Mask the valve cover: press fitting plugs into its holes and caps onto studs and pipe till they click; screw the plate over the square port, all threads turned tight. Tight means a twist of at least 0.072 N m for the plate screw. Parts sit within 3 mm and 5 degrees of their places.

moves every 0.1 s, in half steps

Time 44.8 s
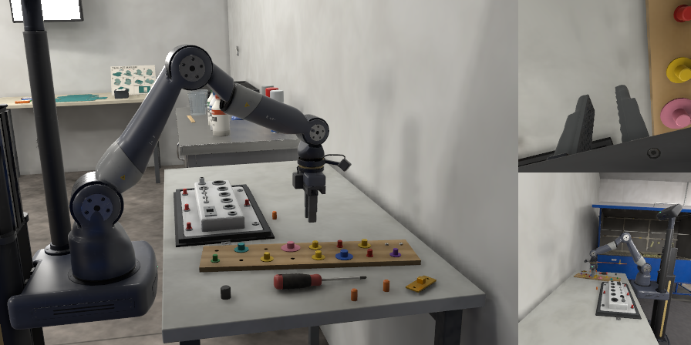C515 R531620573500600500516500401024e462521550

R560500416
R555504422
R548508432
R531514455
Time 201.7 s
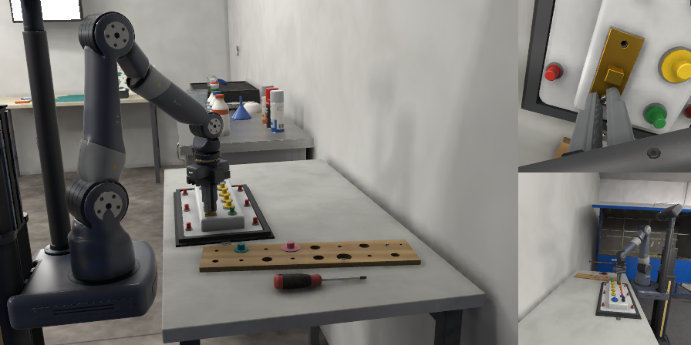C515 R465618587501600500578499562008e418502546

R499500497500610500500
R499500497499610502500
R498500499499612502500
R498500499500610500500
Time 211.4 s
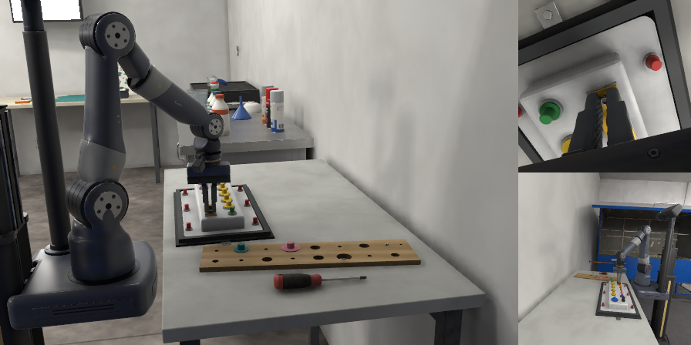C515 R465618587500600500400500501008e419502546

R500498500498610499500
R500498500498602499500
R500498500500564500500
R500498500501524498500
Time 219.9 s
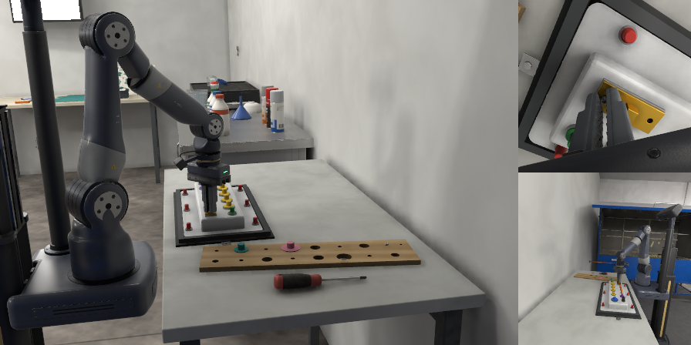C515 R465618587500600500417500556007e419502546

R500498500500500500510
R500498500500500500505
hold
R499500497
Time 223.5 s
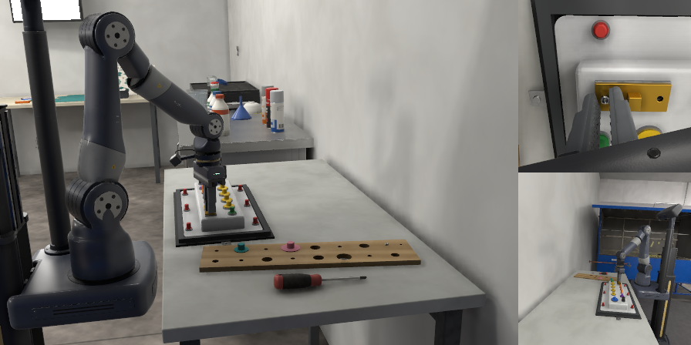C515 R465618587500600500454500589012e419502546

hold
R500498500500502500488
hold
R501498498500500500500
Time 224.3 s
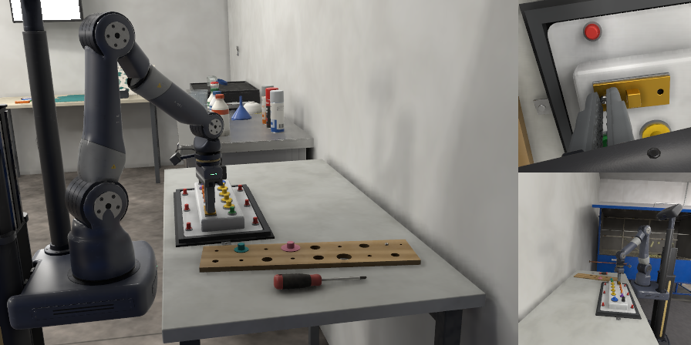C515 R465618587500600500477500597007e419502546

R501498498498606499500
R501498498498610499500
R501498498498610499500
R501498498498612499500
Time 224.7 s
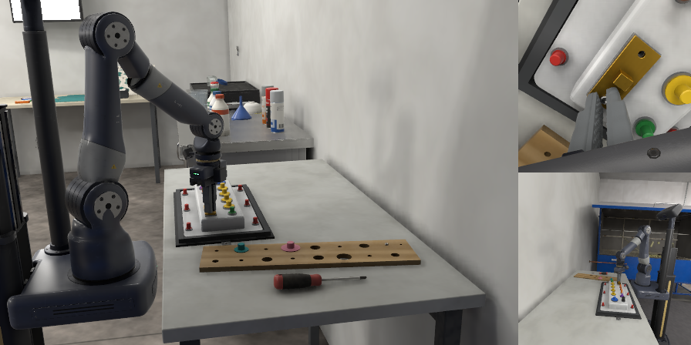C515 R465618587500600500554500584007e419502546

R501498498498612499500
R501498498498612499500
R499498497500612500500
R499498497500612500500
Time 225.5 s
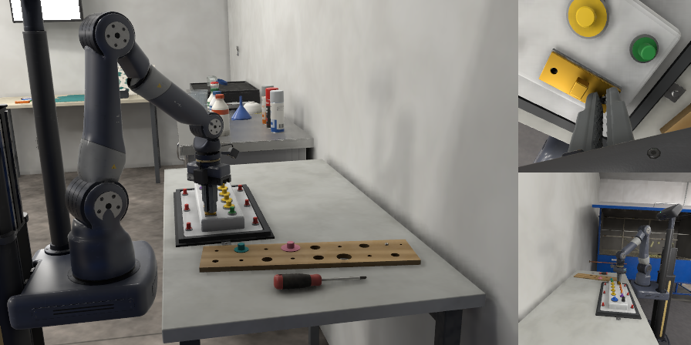C515 R465618587500600500579500438007e419502546

R499498497500612500500
R499498497500610500500
R499498497499612502500
R499498497499612502500
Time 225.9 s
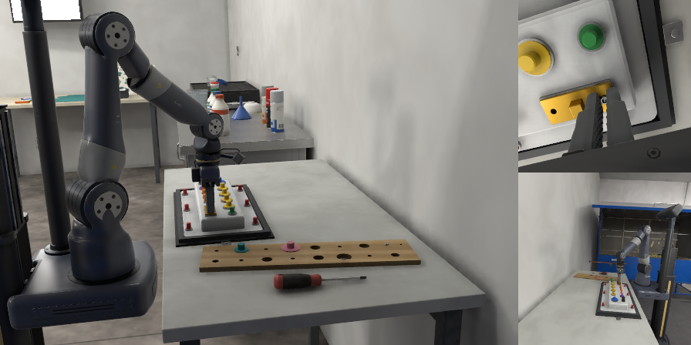C515 R465618587500600500507500400007e419502546

R499498497498612499500
R498498499498610499500
R498498499500610500500
R498498499500610500500
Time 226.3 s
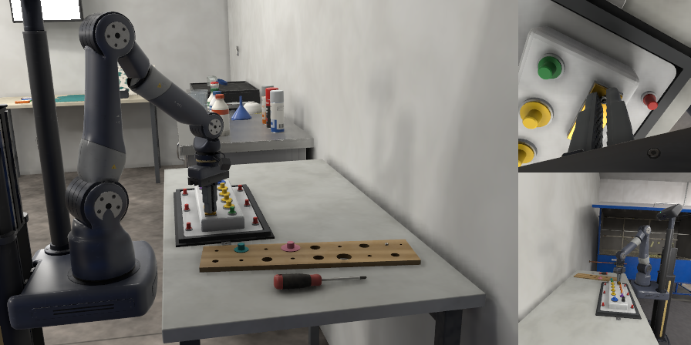C515 R465618587500600500440500420007e419502546

R498498499500612500500
R498498499500612500500
R498498499500610500500
R498498499500610500500
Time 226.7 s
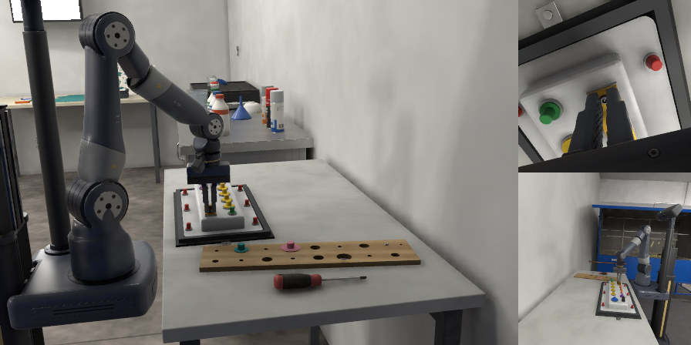C515 R465618587500600500400500490007e419502546

R500498500500612500500
R500498500500604500500
R500498500500566500500
R500498500500522500500
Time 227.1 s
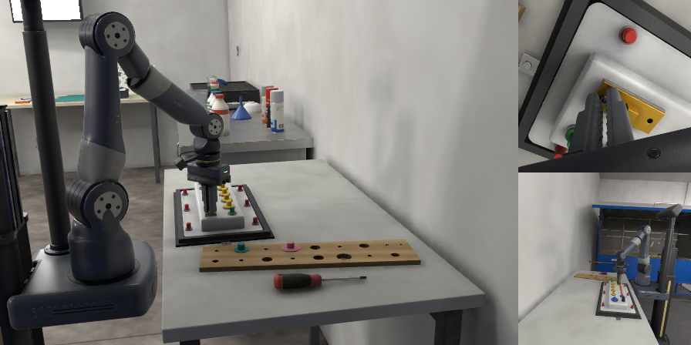C515 R465618587500600500418500557007e419502546

hold
R500498500500500500500
hold
R500498500500500500510
R500498500500500500505
R499498497
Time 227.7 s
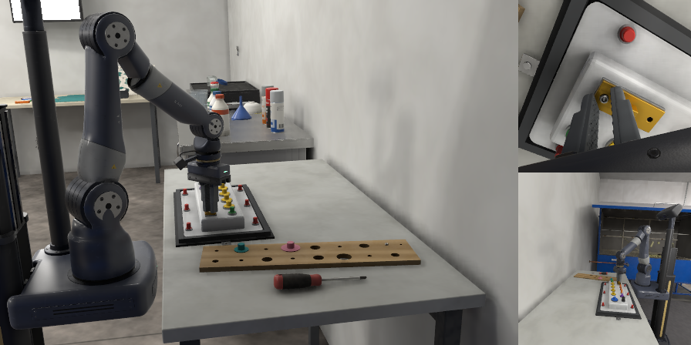C515 R465618587500600500418500557013e419502546

hold
R499500497500492500500
R500500500500454500500
R500500500502414501500
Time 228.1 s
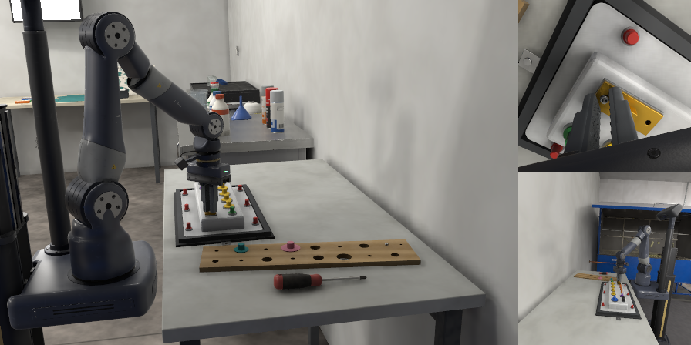C515 R465618587500600500411500545012e419502546

R501498498502394501500
R499498497502390501500
R499500497500392500500
R501500498500392500500
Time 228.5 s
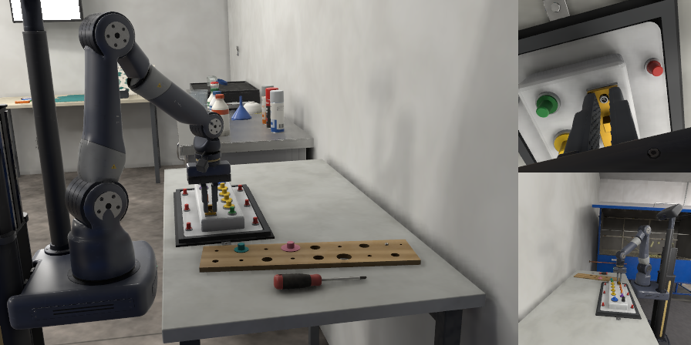C515 R465618587500600500405500468012e419502546

R501500498502390501500
R500498500502392501500
R498498499502392501500
R499500497500392500500
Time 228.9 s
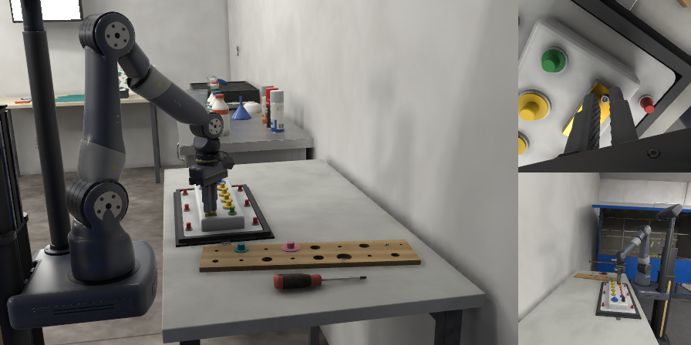C515 R465618587500600500458500409012e419502546

R501500498500390500500
R500500500502390501500
R500500500502392501500
R499500497500392500500
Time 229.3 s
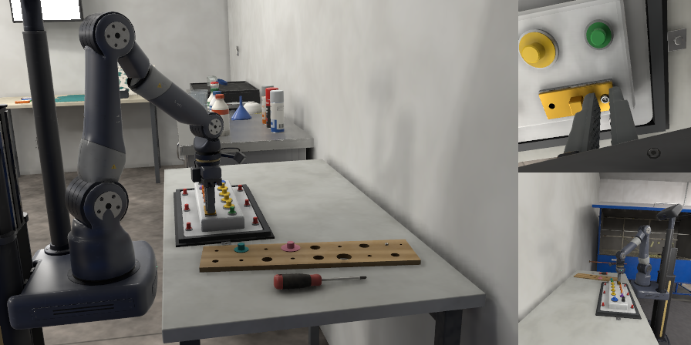C515 R465618587500600500538500407012e419502546

R499498497500392500500
R499498497502390501500
R501498498502392501500
R501500498500392500500
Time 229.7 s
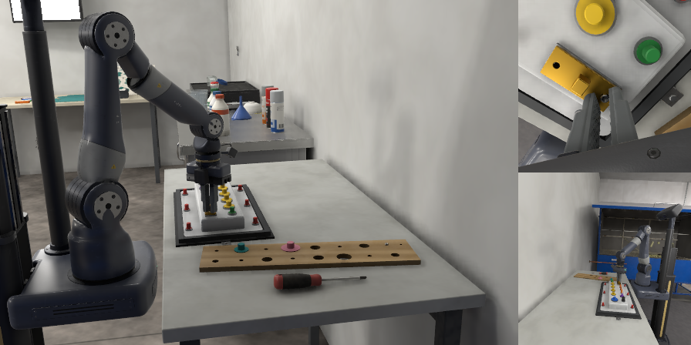C515 R465618587500600500589500455012e419502546

R500500500500392500500
R500500500502398501500
R501498498502436501500
R499498497500476500500
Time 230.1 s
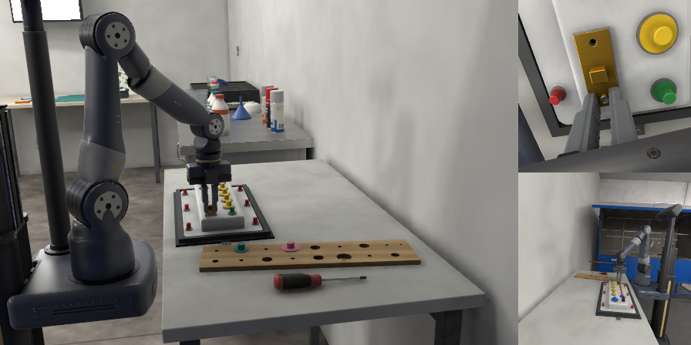C515 R465618587500600500595500530012e419502546

hold
hold
R501500498
R501502498500502500488
hold
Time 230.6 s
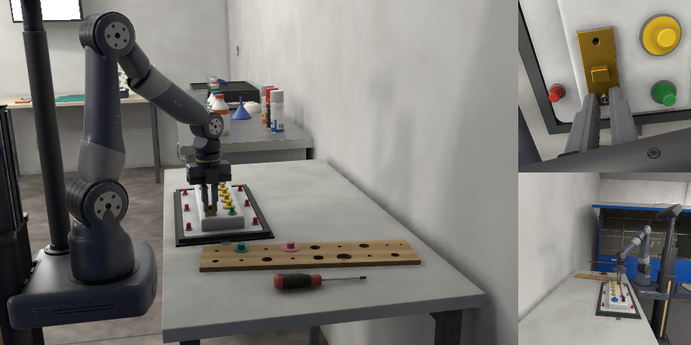C515 R465618587500600500595500532012e419502546

hold
hold
R498498499500506500500
R498498499500544500500
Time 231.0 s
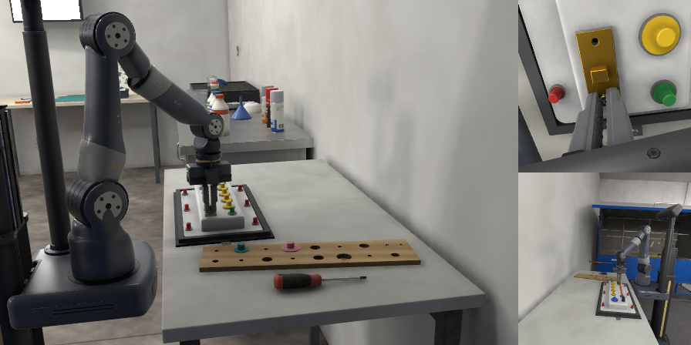C515 R465618587500600500596500530007e419502546

R498498499500586500500
R500498500500606500500
R500498500500610500500
R500498500498610499500
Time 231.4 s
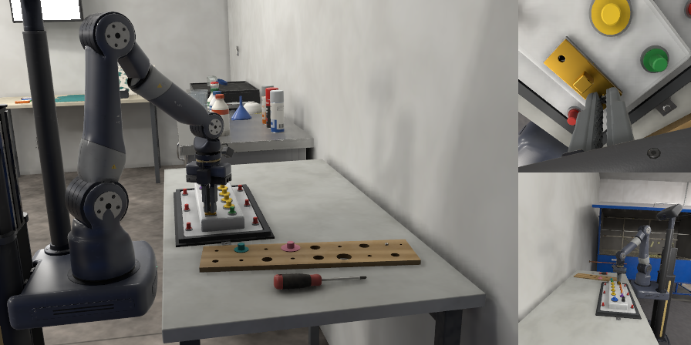C515 R465618587500600500592500461007e419502546

R500498500498610499500
R500498500500610500500
R501498498501608498500
R501498498501608498500
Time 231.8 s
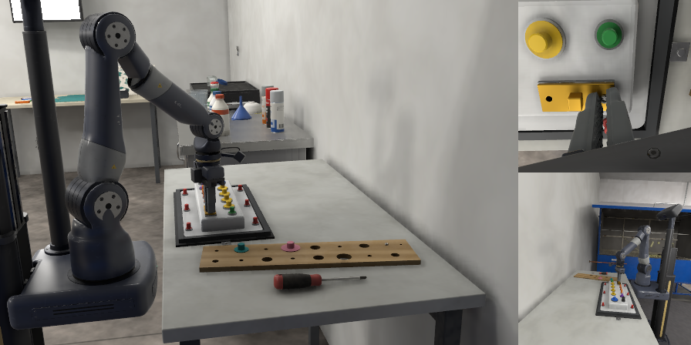C515 R465618587500600500543500410007e419502546

R501498498500610500500
R501498498500610500500
R501498498498604499500
R498498499498578499500
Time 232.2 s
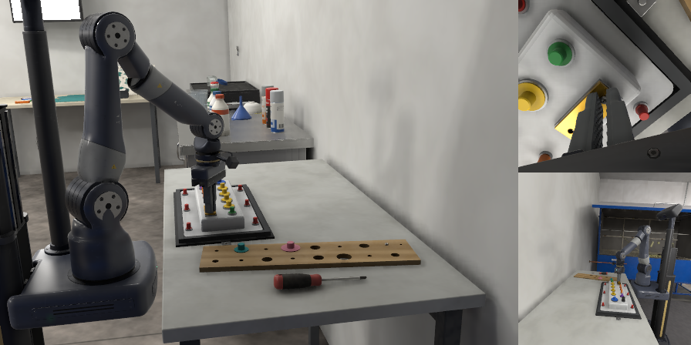C515 R465618587500600500456500410007e419502546

R498498499500552500500
R501500498500480500500
hold
hold
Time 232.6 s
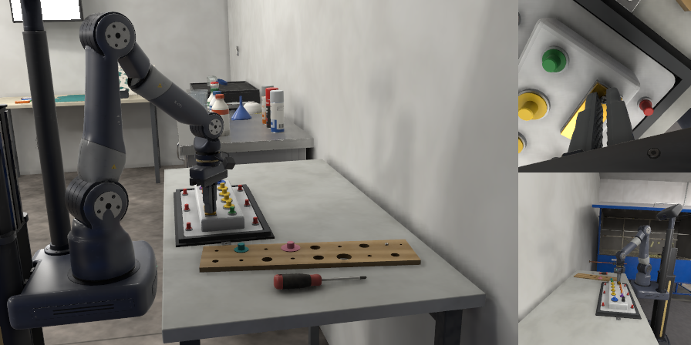C515 R465618587500600500453500412007e419502546

hold
hold
R501500498500526500500
R501500498500554500500
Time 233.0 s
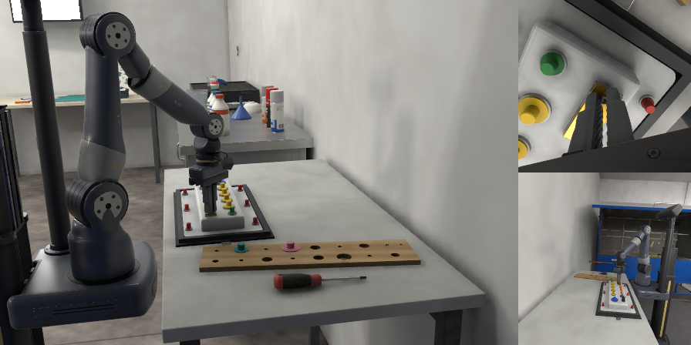C515 R465618587500600499447500415007e419502546

R498500499500566500500
R498500499500566500500
R500500500500564500500
R501500498500564500500
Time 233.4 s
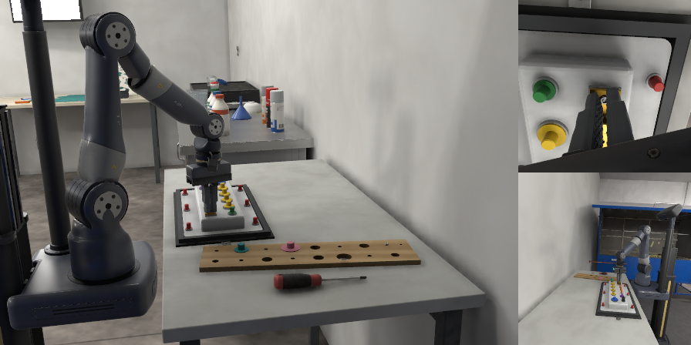C515 R465618587500600500413500450007e419502546

R501500498501566498500
R500500500501566498500
R500500500498566499500
R501500498498566499500
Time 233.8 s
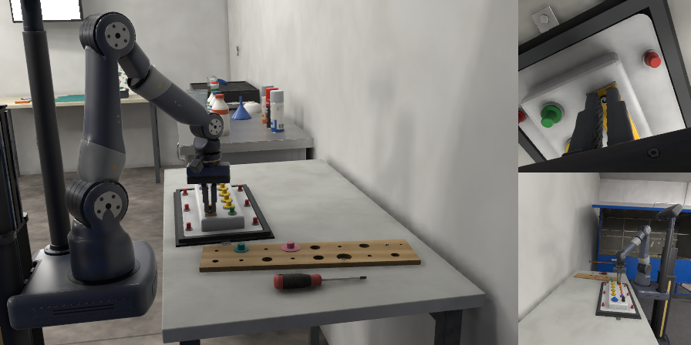C515 R465618587500600499400500503008e419502546

R501500498500566500500
R501500498500562500500
R501500498500538500500
hold
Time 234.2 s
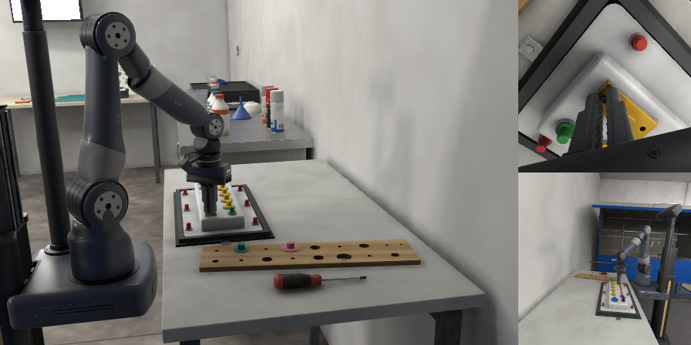C515 R465618587500600500407500537007e419502546

hold
R501500498500500500510
R501500498500500500506
hold
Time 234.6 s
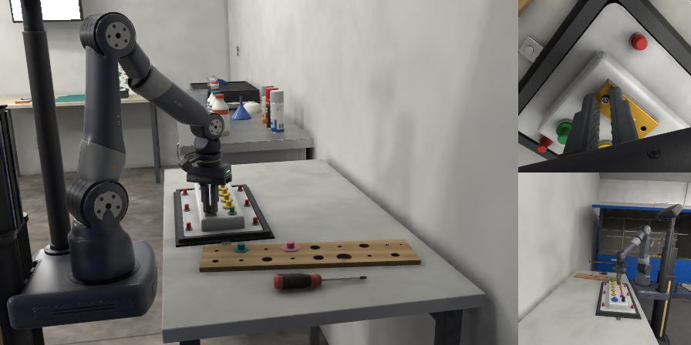C515 R465618587500600500407500538013e419502546

hold
R500498500
R500486500
R504474497501498498500
R522468491500488500500
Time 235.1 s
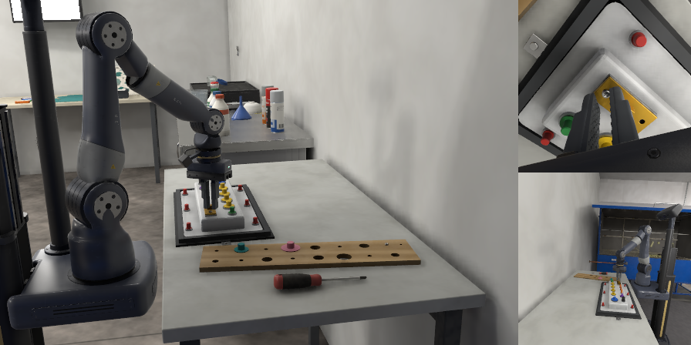C515 R466614586500600500407500536013e417502545

R544472483500476500500
R559486479500466500500
R566496478500462500506
R569502477500462500500
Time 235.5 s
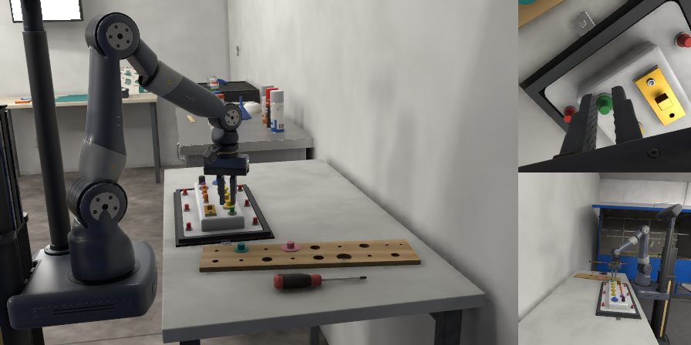C515 R479612582500600500401500511019e422502545

R569506477500464500500
R569506477500462500500
R569506476498462499500
R567506477499462497500
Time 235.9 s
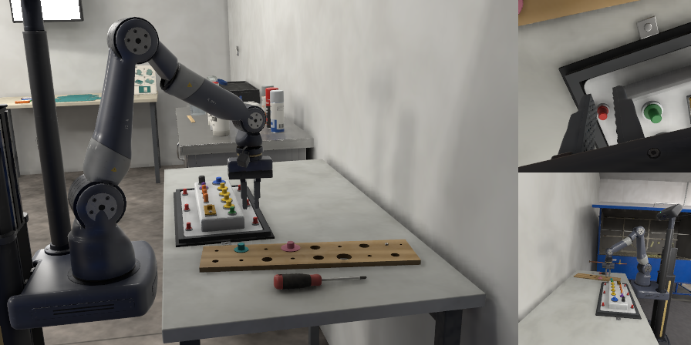C515 R493613578500600499401500487019e432505548

R567506477501462498500
R569506477501462498500
R569506477500462500500
R569506477500462500500
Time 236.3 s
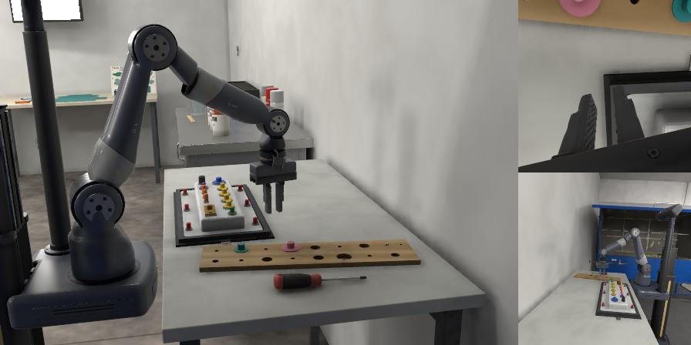C515 R509614573500600499410500456019e442509549

R569506477501462498500
R567504477499462497500
R567504477499462497500
R567506477500462500500
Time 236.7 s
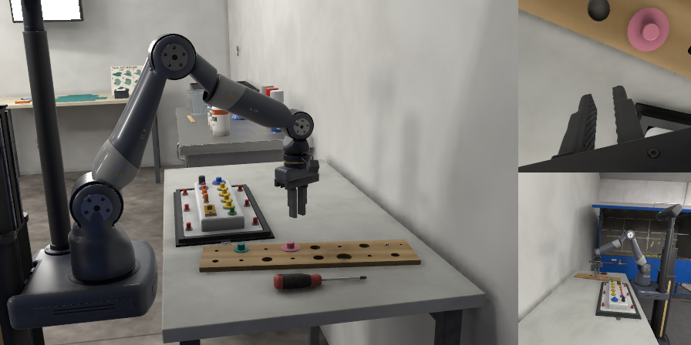C515 R524616568501600499426500432019e452514549

R569506477500462500500
R569506477501464498500
R569506477501462498500
R567506477501462498500
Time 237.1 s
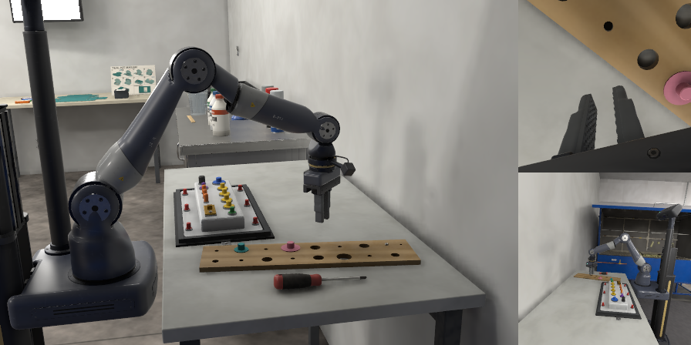C515 R540617564501600500448500414019e463521548

R567504477501462498500
R566504478499462497500
R568506479498462499500
R569506477500462500500
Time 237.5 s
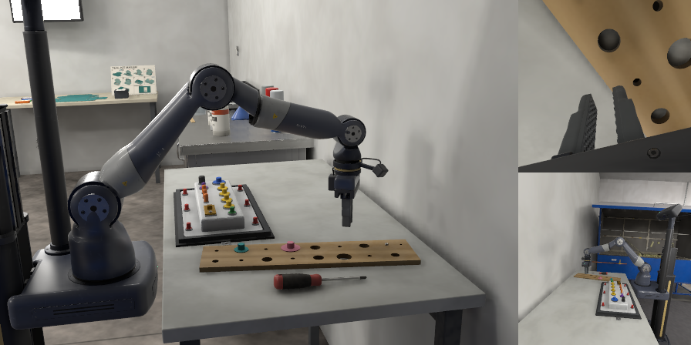C515 R555619559502600500475500403019e474531546

R567506477501462498500
R567504477501462498500
R566506478501464498500
R563510479501466498500
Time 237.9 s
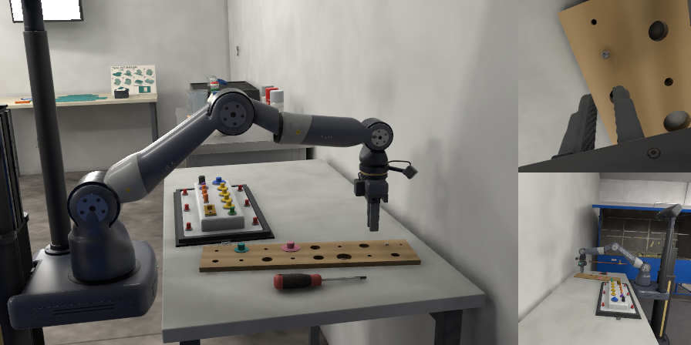C515 R567620555502600501499501400019e484545544

R556512480500468500500
R536516489498478499500
R519520493499490497500
R506510496501496498500
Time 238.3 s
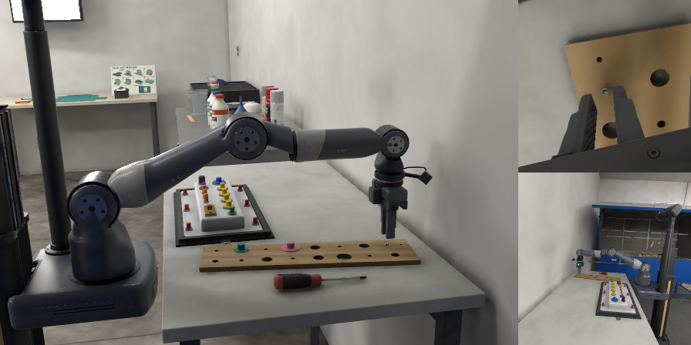C515 R576624553502600500516500401019e491558543

hold
hold
hold
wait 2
R497496501
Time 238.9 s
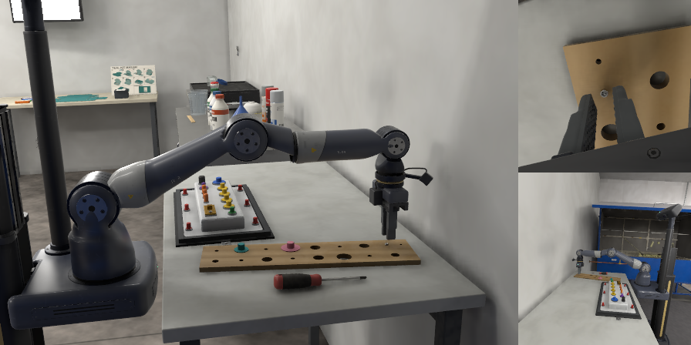C515 R577624552502600501516500401019e491559543

hold
hold
hold
R496510498
R496522500
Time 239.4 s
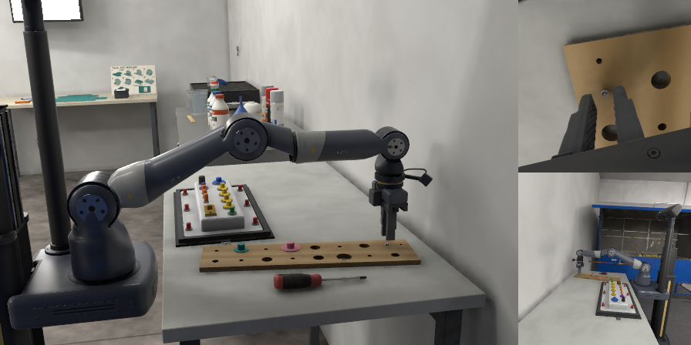C515 R576625552502600501516500401019e491559543

R496528500
R496524500
R496514498
hold
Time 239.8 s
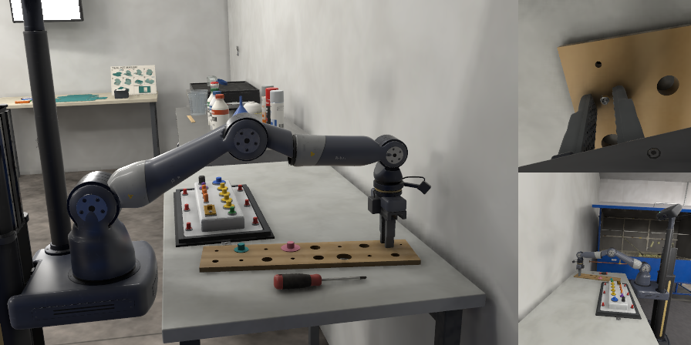C515 R576629553502600501516500401019e491559543

hold
R498502499500500500481
hold
hold
hold
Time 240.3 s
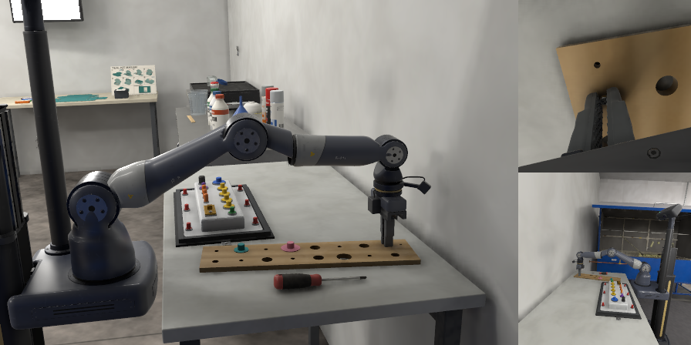C515 R576629552502600500516500401008e491559543

hold
hold
R498488499
R493474501
R476454508
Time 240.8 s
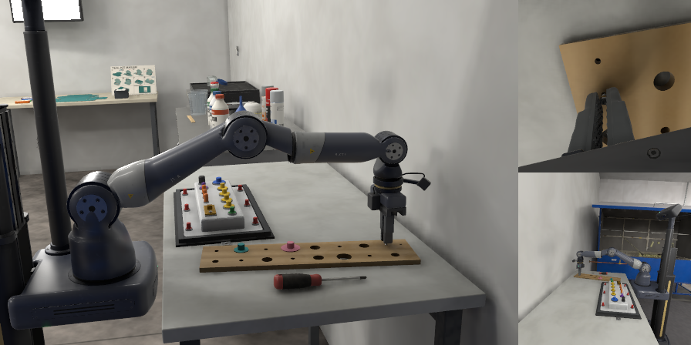C515 R576627553502600501516500401008e491558543

R454446518
R428454530
R408472538
R398480542
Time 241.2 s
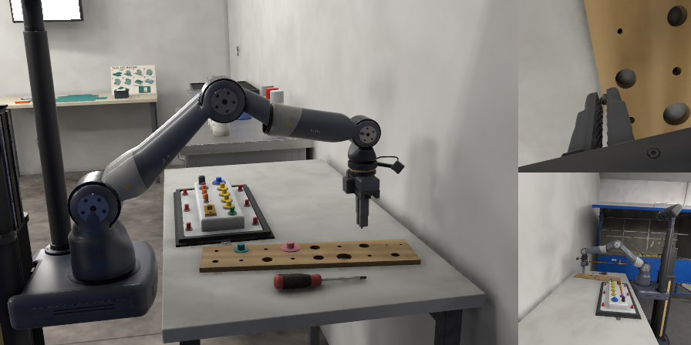C515 R562619559503600501516500401008e479538546

R399486540
R399488540
R398488542
R398488542
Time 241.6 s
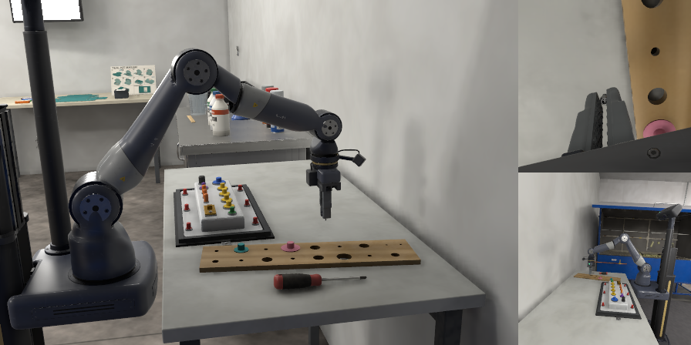C515 R537616569503600501516500401008e464522549

R396488541
R399488540
R399486540
R399488540
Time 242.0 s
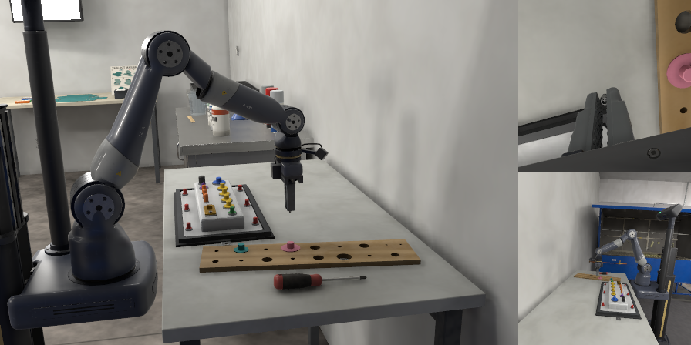C515 R516613578503600501516500401008e449512551

R400488541
R400488541
R400488541499500502500
R399488540
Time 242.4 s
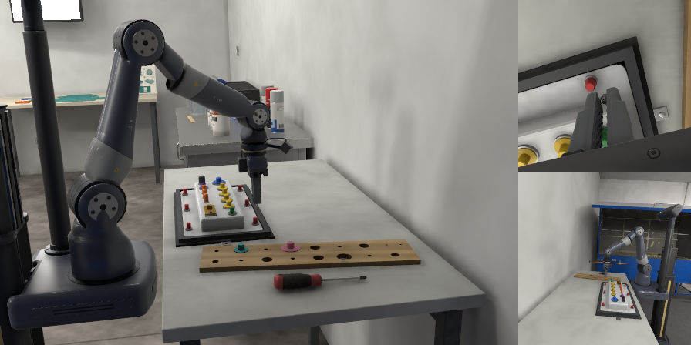C515 R494611587503600500516500401008e434506551

R399486540
R403488540
R402488542
R408492538
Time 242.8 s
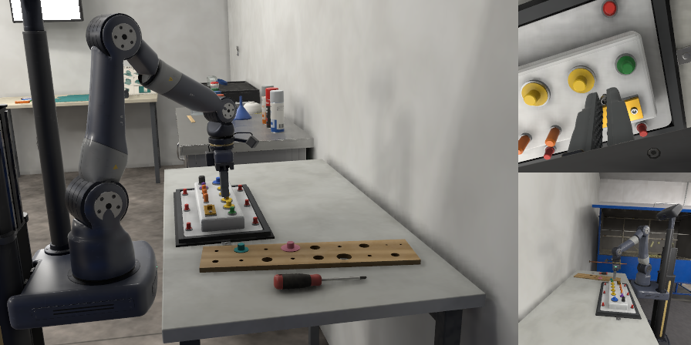C515 R472609596503600500516500401008e422503548

R421498531
R450508520
R475516510
R492512503
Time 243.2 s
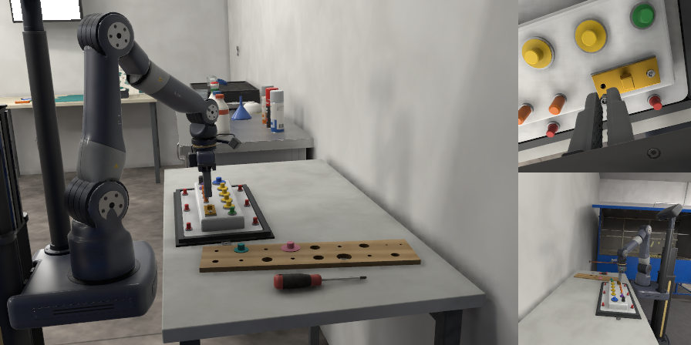C515 R462611600502600500516500401008e417502548

hold
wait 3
R501500498
R503502499
hold
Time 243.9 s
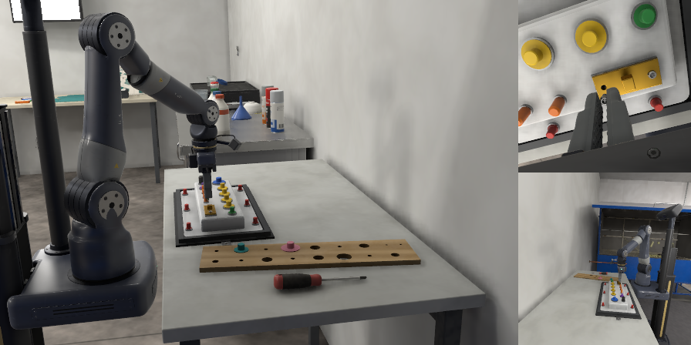C515 R463612600502600501516500401008e418502548

hold
R499498497
hold
R501504498
R500516500
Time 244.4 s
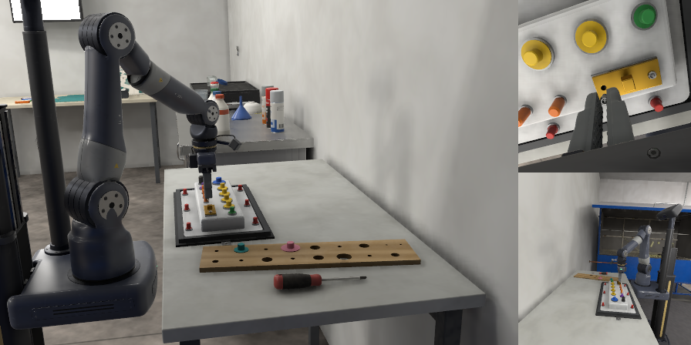C515 R463612600502600501516500401008e418502549

R500522500
R500520500
R501516498
R501512498
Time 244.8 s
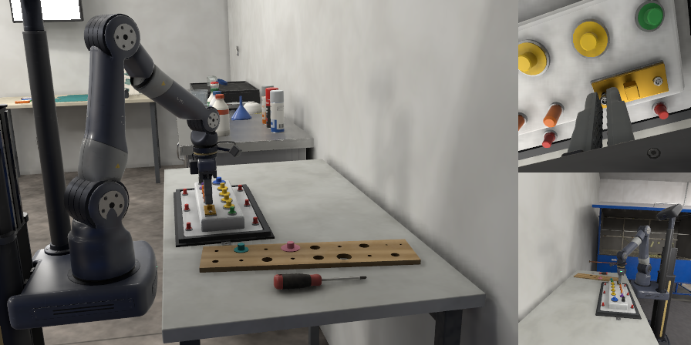C515 R463616600502600500516500401008e420503551

R501506498
hold
hold
R501500498500500500510
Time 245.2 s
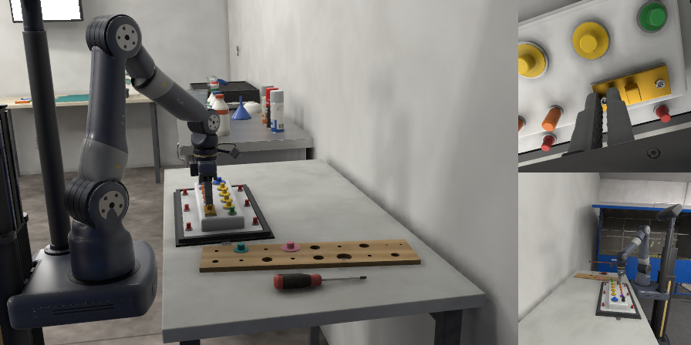C515 R463617600502600501516500401008e421503552

R501500498500500500505
hold
hold
R498498499
R496498498499500502500
